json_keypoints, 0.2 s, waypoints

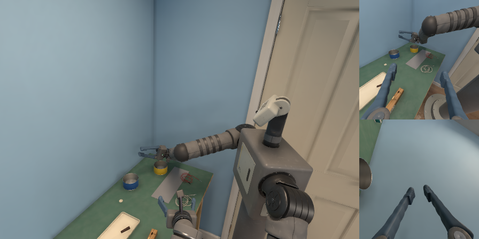R 646 -320 209, 86 43 27, -32 3 95, 26. L 399 124 270, 12 -91 -40, -99 -10 -8, 124. Camera 404 704 887, 1 -92 -39, -100 -3 6
{"right": {"points": [543.2, -372.1, 176.2, 653.5, -320.6, 187.1, 639.0, -319.4, 230.8]}, "left": {"points": [384.7, 232.6, 318.8, 327.8, 116.9, 264.3, 470.7, 130.6, 276.3]}}

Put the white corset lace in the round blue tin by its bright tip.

{"right": {"points": [560.1, -379.6, 172.8, 661.6, -311.9, 179.3, 644.6, -306.2, 221.7]}, "left": {"points": [384.8, 232.7, 318.8, 327.8, 117.0, 264.4, 470.7, 130.7, 276.3]}}
